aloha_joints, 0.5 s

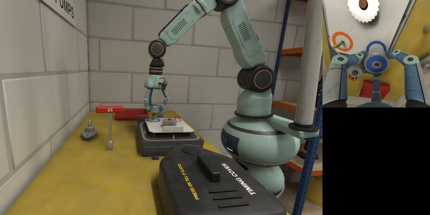R joints 5 18 112 0 43 9, 435 -41 990, 1 -1 -100, 97 -24 1, 47, tips 0 -31 145, 28 17 146, -26 16 145. Torso joints 296. Base. Camera 555 743 1161, -19 -96 -21, -98 18 5
[0.090, 0.316, 1.962, 0.008, 0.743, 0.151, 0.33, 0.000, -0.031, 0.145, 0.028, 0.017, 0.146, -0.026, 0.016, 0.145, 0.296, 0.000, 0.000, 0.000]

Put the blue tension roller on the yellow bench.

[0.220, 0.411, 1.678, 0.026, 0.934, 0.013, 0.23, 0.000, 0.004, 0.127, -0.013, -0.008, 0.115, 0.014, -0.008, 0.116, 0.296, 0.000, 0.000, 0.000]
